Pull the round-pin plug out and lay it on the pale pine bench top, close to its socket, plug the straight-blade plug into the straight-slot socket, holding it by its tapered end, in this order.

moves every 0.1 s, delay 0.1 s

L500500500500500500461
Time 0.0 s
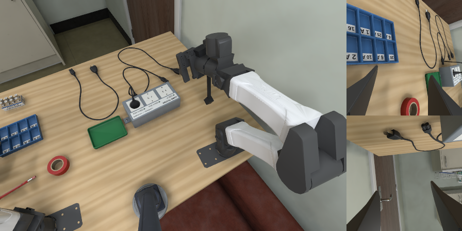C558 R514628384457546578415509448075 L367631306531550581579439508075

L503500501500504504500
L507501502501509509500
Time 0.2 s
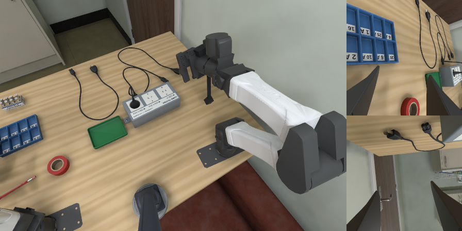C558 R514628384457546578415509448075 L367631306531550581579439508059

L513502505503518518500
L519503508504526527500
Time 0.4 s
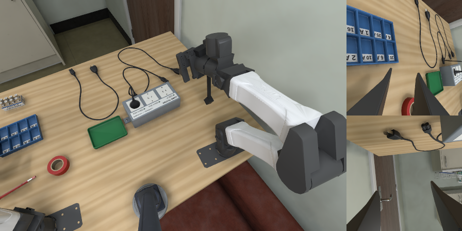C558 R514628384457546578415509448075 L368631307532550580582443504036

L527503512507534536500
L532501514509540543500
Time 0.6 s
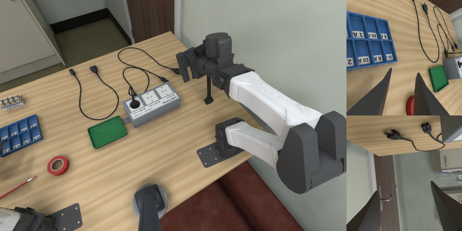C558 R514628384457546578415509448075 L371631309536552577588453491036

L535501516512544547500
L535501517514547549500
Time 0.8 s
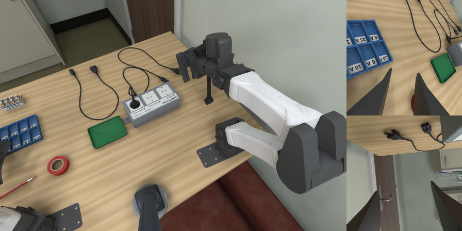C558 R514628384457546578415509448075 L377632311541555572591469472036

L534500518516548549500
L534500519518548548500
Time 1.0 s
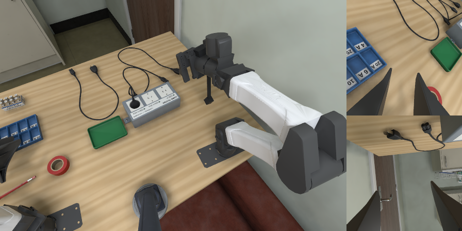C558 R514628384457546578415509448075 L382632313545558568588484456036

L533500519520548547500
L533499520521548545500
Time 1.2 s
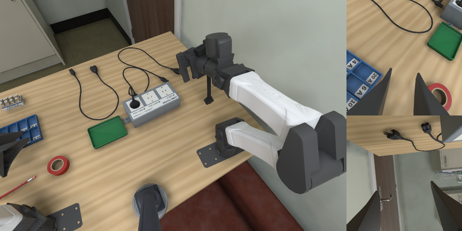C558 R514628384457546578415509448075 L389632317549563561573509432036

L532499519523547544500
L531499520524547543500
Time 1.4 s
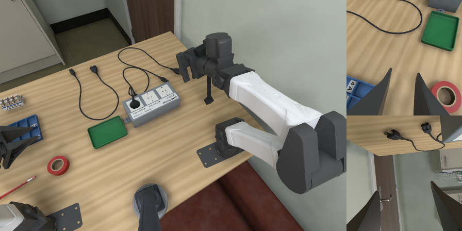C558 R514628384457546578415509448075 L395631320551566556553528420036

L531501520525548541500
L531504521525548539500
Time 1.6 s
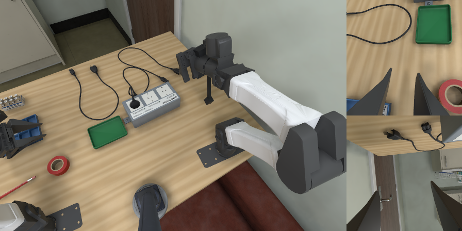C558 R514628384457546578415509448075 L401631322552568551527544414036

L530505522526549537500
L531505523528549536500
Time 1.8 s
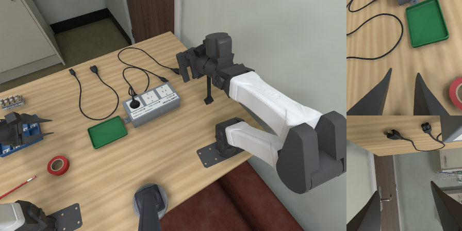C558 R514628384457546578415509448075 L406631324552570549507553416036

L531504524529549535500
L531504524530549534500
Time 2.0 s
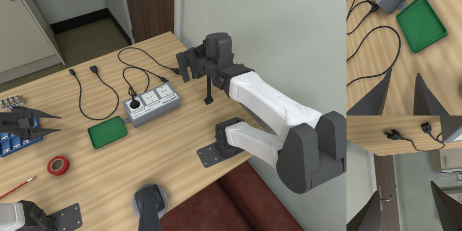C558 R514628384457546578415509448075 L412631327553572545479562425036

L531503526531549533500
L531502528532549532500
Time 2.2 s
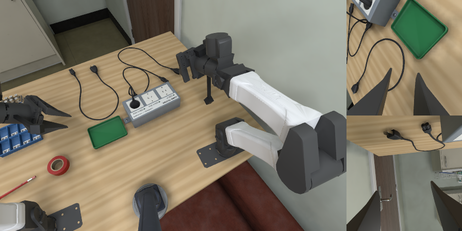C558 R514628384457546578415509448075 L419631330553574542449567447036

L531501529534549531500
L532501530535550530500
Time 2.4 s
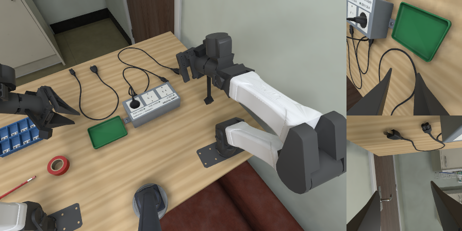C558 R514628384457546578415509448075 L425631333553575540430566471036

L532500530536550529500
L534500531537550528500
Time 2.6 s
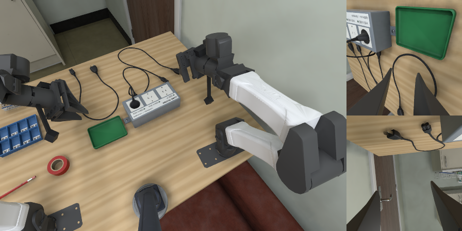C558 R514628384457546578415509448075 L430631335554575539421561491036

L536499532538550526500
L537499532539549525500
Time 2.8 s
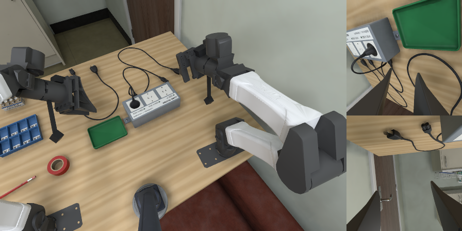C558 R514628384457546578415509448075 L436631338555575538416551520036

L539499533539547523500
L541500535538544520500
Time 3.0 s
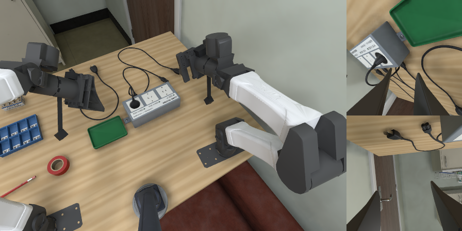C558 R514628384457546578415509448075 L444631342557574537422534552036

L540502534534539517500
L539504533529533514500
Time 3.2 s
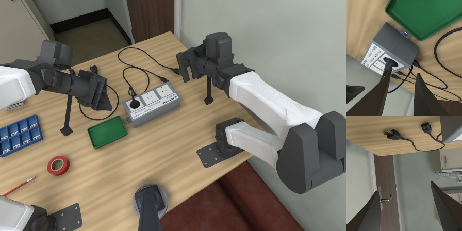C558 R514628384457546578415509448075 L450631345559572537432519571036

L533504528523525511500
L526504522516518507500
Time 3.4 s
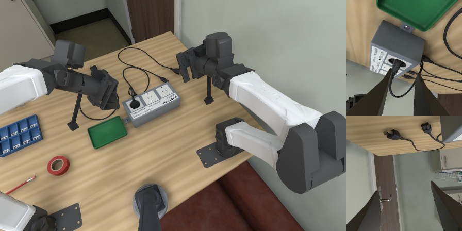C558 R514628384457546578415509448075 L456632348560572536442508581036

L517501516511511505500
L510499513
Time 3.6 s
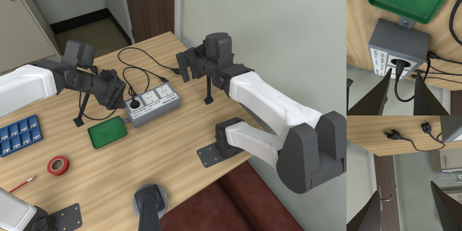C558 R514628384457546578415509448075 L459633349561571535448502586036

hold
hold
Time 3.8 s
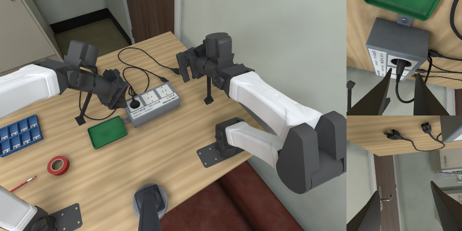C558 R514628384457546578415509448075 L459633349561571535450500586036

L504499508
L505505506502500500500
L508511505501500499500
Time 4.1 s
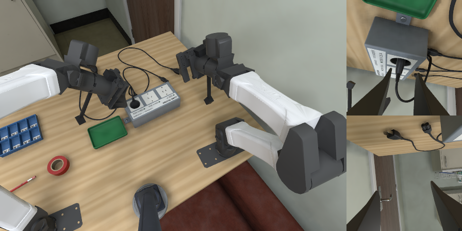C558 R514628384457546578415509448075 L459633350561571535450500586036

L514514508502500498500
L520517509502500498500
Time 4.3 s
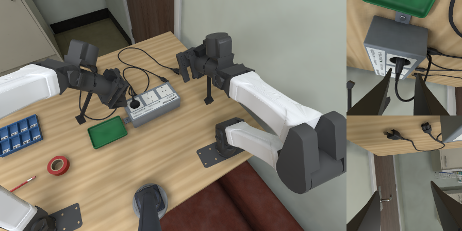C558 R514628384457546578415509448075 L460633351561570536450499586036

L524520508502501498500
L525520508502501498500
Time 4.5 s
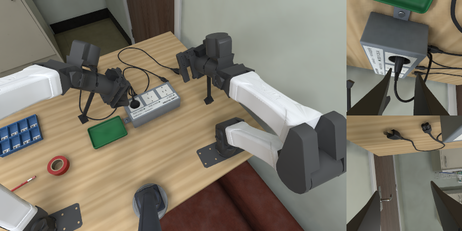C558 R514628384457546578415509448075 L463634352562569537450498587036

L520518506
L514516505501500499500
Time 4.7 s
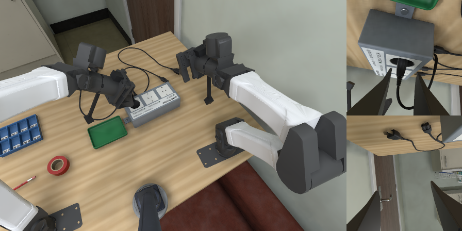C558 R514628384457546578415509448075 L465636352563568537451498587036

L510508506501500499500
L508502508502500499500
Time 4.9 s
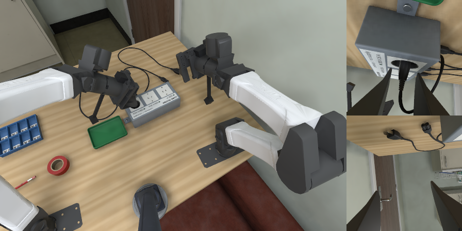C558 R514628384457546578415509448075 L468637353564567537452498588036

L507500508
hold
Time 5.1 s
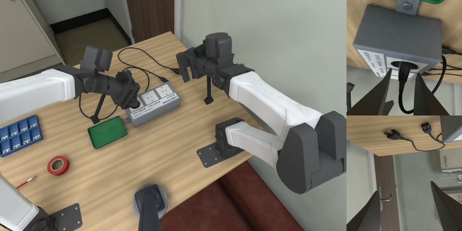C558 R514628384457546578415509448075 L468638353564567537452498588036

hold
L506498507
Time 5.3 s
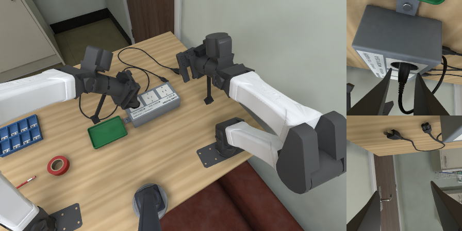C558 R514628384457546578415509448075 L469638354564567537452498588036

L506498507502500499464
hold
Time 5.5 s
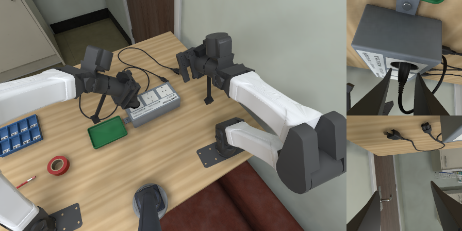C558 R514628384457546578415509448075 L469638354564567537452497588023

hold
hold
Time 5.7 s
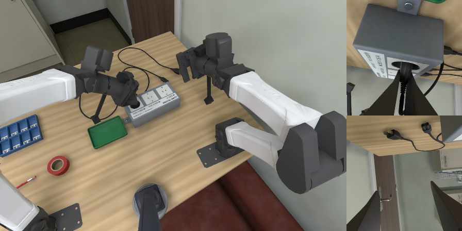C558 R514628384457546578415509448075 L469638353565567537452498588012

L505496507
L505486508505500498500
L505473508507501497500
L507461509509502495500
L509450510511502494500
L509443509
L509438508
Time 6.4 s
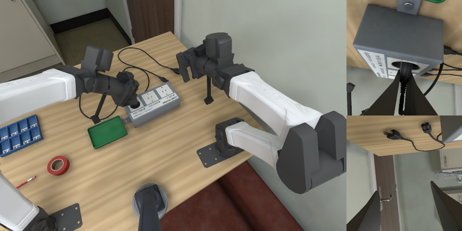C558 R514628384457546578415509448075 L469637354564567537452497588012

L509433508
L509429507
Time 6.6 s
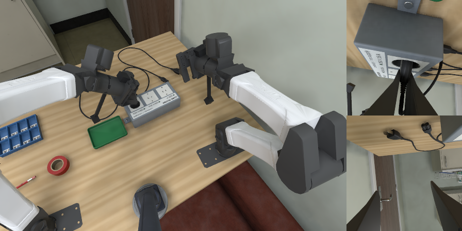C558 R514628384457546578415509448075 L469636354564568537452497588012

L510427508
L509433508512502492500
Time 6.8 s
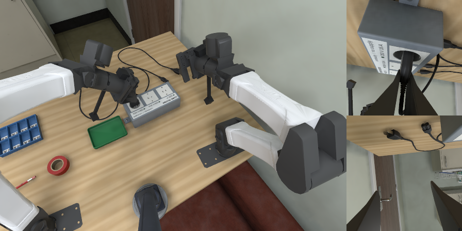C558 R514628384457546578415509448075 L470628355565565539452495588012

L507455504
L504481498
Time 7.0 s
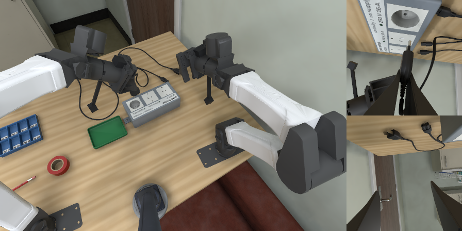C558 R514628384457546578415509448075 L471618357568559544453490587012

hold
hold
